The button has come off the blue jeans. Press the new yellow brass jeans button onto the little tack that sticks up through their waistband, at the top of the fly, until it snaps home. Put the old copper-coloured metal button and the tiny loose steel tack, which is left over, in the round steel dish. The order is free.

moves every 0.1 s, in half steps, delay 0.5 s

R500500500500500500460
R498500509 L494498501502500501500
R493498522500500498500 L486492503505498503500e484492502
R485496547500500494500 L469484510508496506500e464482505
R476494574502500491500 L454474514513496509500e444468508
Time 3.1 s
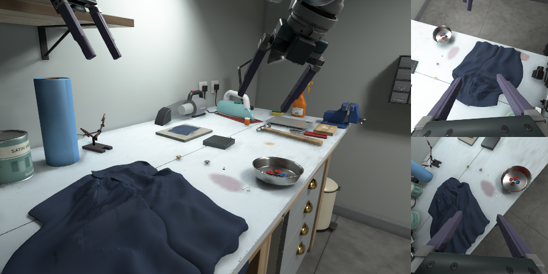C518 R528523379472586542595531501080e514479308 L449506389547588488478499403080e391478356

R470494594501500489500 L440468517518494512500e434458507
R506502474499500504500 L500500500500500500500
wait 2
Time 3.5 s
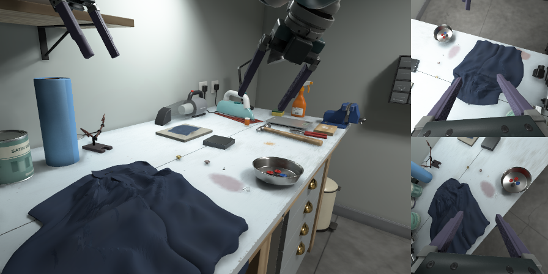C518 R527523382472587542595530501070e514480309 L448505389546588491478501402080e390477356

L499498502
hold
R500500502 L500500502
L499502496500500498500
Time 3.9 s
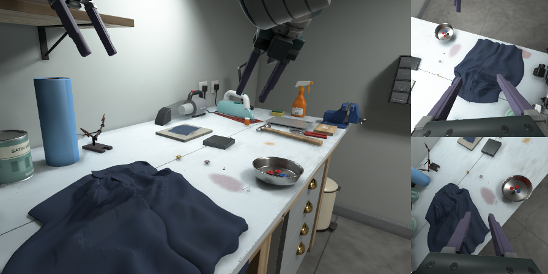C518 R526523386474587541596528500040e516484317 L447504389545589492479502402080e388476356

L500506485499498496500
L499514471499496494500e498522461
L500500500500500500500
hold
hold
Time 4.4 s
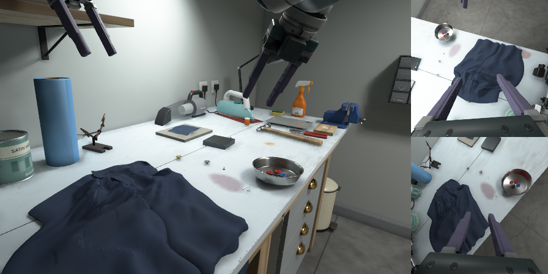C518 R526523384473587542596529501040e515481311 L447505389545589491479501402080e388476356

hold
hold
hold
hold
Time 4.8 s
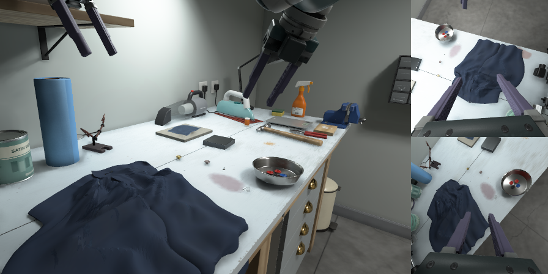C518 R526523384473587542596529501040e515481311 L447504389546588492479502402080e388476356

hold
L503496497
L509494494
L515490492
L513490493
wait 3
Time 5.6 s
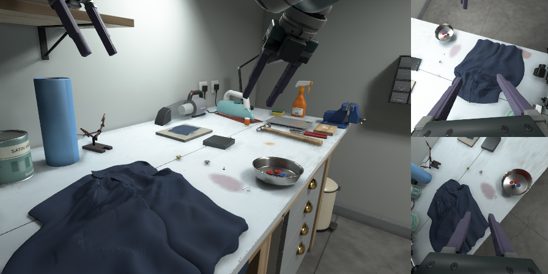C518 R526523384473587542596529501040e515481311 L447504389546589492479502402080e388476356

hold
R493498512499498504500 L500500500
R482494527499496511500
R466486554497492519500
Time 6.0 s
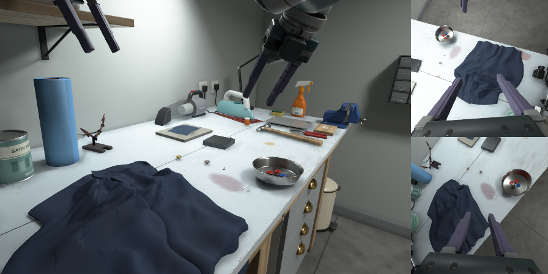C518 R526523384473587542596529501040e515481311 L449503388546589492479502402080e390477356

R452480572494488526500
R444474588496484532500
R441472591494484534500e549512603
R439470594495484536500e551500603
R441470593494486534500e543492605
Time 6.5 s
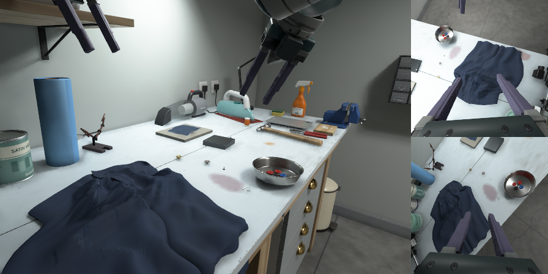C518 R524522387469586541594534502040e517482314 L449503388546588492479502402080e390477356

R441472593494486534500
R441470593495486536500
R441470593495486536500
R443470593496486534500
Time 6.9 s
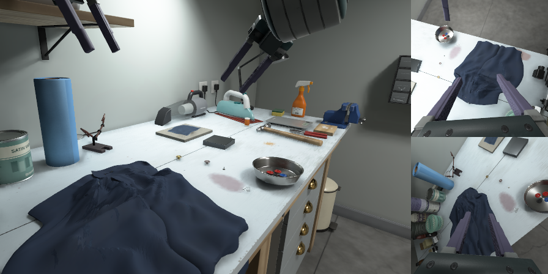C518 R515518402450579535586550509040e525486331 L449503388546588492479502402080e390477356

R448472587496486532500
R454476578497488528500
R460480564498490523500
R469484549498494517500
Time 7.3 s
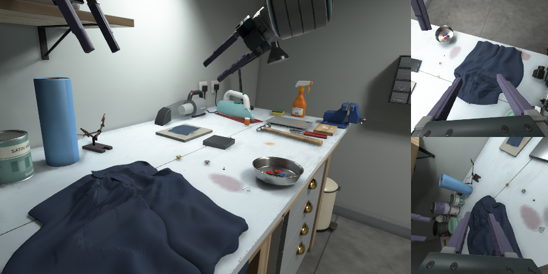C518 R502512422427565524568572515040e531484352 L449503388546589492479502402080e390477356

R483492529499498511500
R491496515
hold
R500502500502500500500
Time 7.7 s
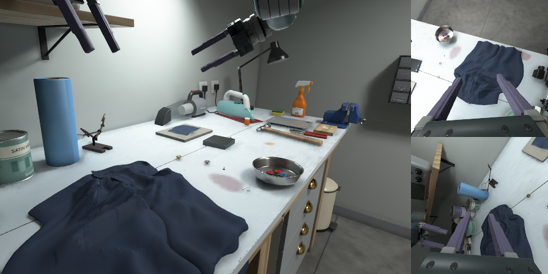C518 R493507438414548514550585518040e528475374 L449503388546589492479502402080e390477356

hold
R500502500
hold
R500498500 L500498500
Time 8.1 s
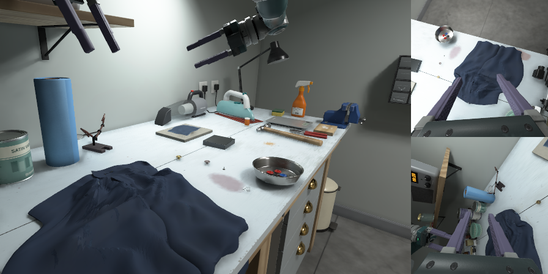C518 R490505443410543512544588518040e526467384 L449503388546588492479502402080e390477356

R500488500e497486503 L500488500e500488500
R500474500e497470503 L500474500e500472500
R498460500e497456503 L500462500e500460498
R500464498e500460500 L500464500e500462498
R500476500e500474500 L500476500e500474500
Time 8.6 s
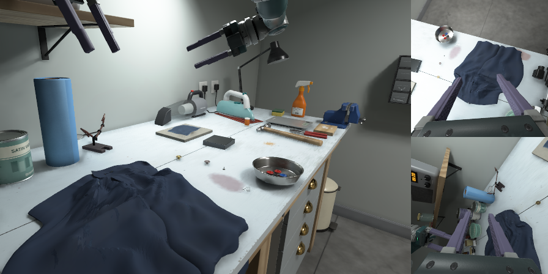C518 R490505443410543512544588519040e526467384 L449503388546588492479502402080e390477356

hold
hold
hold
hold
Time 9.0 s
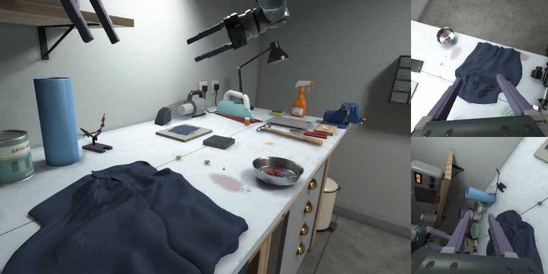C518 R490499443410542512544588519040e526462385 L449497388546588492479502402080e390472356

hold
L502498500501500498500
L505498497506502492500
L506496492513502484500e491518465
L505498486515500480500e489524447
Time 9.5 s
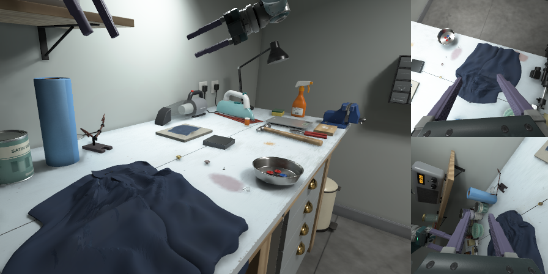C518 R490497443410543512544588518040e526459385 L449495388546589492479502402080e390469356

L500502477515498480500e489528431
L494508467512496482500e490526420
L486518452503492489500e493524415
L478530438491488498500e499520414
L474538428483486504500e502514417
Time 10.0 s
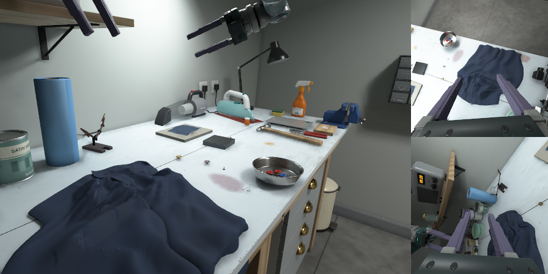C518 R490497443410543512544588518040e526459385 L450495387550586495478507403080e389470354

L474536430481486507500e503508423
L476528438484488508500e502504435
L481520451487490507500e502500452
L488512468491494504500e502500468
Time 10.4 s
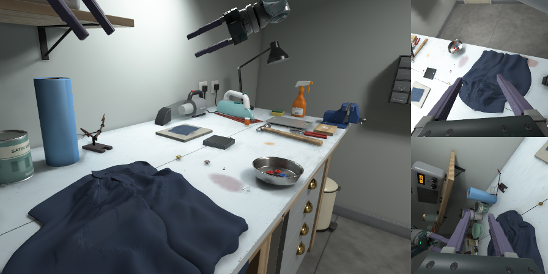C518 R490497443410543512544588518040e526459385 L449496381560580503482517403080e387475339

L494506485
hold
hold
R502504501501502496500 L500500500
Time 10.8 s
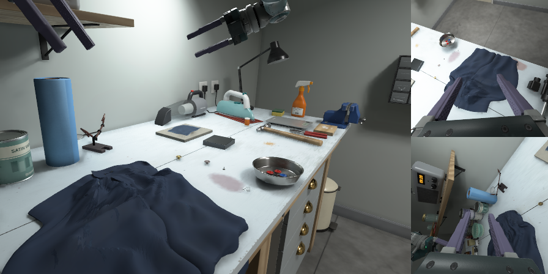C518 R490497443410543512544588518040e526459385 L444503368557582499491506401080e387477324

R503508505501504489500
R508514508503506479500
R510518514505508472500
R514522515506510467500
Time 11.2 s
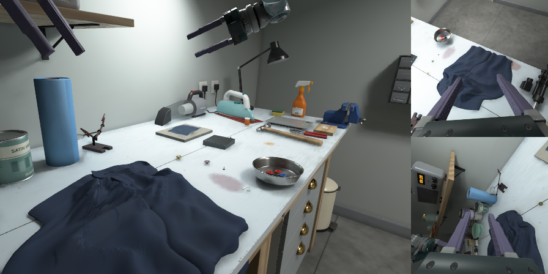C518 R490497443410543512544588518040e526459385 L442504364556583498493502400080e387477320

R515522519508512465500
R517522518509512463500
R517520518509512463500
R519522518507510463500
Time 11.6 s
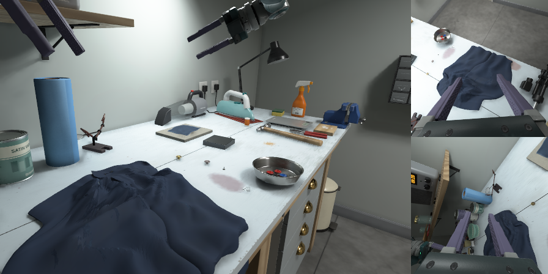C518 R490499444414548514550584518040e526461383 L442504364556583497493501400080e387477320

R519520518507510463500
R519520520507512463500e490508494
R519520518507512463500e486510495
R519520518507512463500
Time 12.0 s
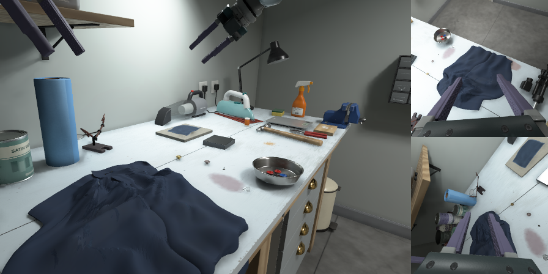C518 R494503447431568524572567517040e526465379 L442504364556583497493501400080e387477320

R518518516507512463500
R518518516507512463500
R518518516507510463500e501496504
R519516518508510465500e506490507
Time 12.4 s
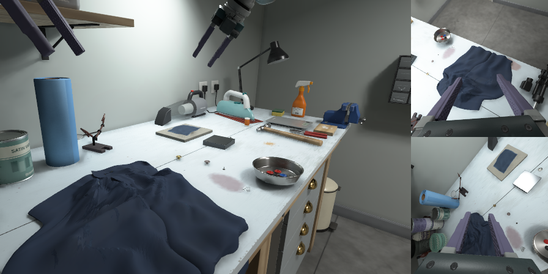C518 R497507451451581532587547514040e525467377 L442504364556583498493501400080e387477320

R520514515508510467500e508488508
R514510513506508474500e502492508
R510506508504506483500e502494508
R505502505502502491500
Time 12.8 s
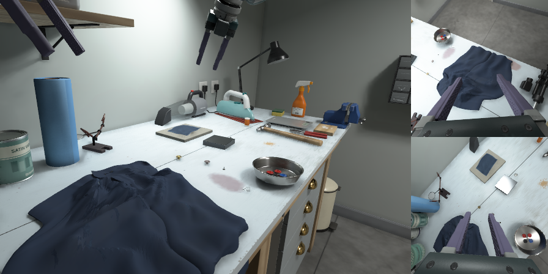C518 R501511454475589538597523508040e523468377 L442504364556583498493501400080e387477320

R502500501
hold
hold
R500502500 L500502500
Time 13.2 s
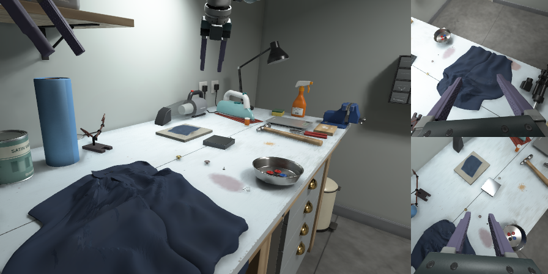C518 R504514457496590543600503503040e524466378 L442504364556583497493501400080e387477320

R500508500e500510500 L500508500e500508500
R500518500e500520500 L500518500e500518500
R500528498e500530500 L500528498e500530502
R500536500e502538500 L500536500e500538502
R500546500e500546500 L500546500e500544500
R500554500e500550498 L500556500e501548498
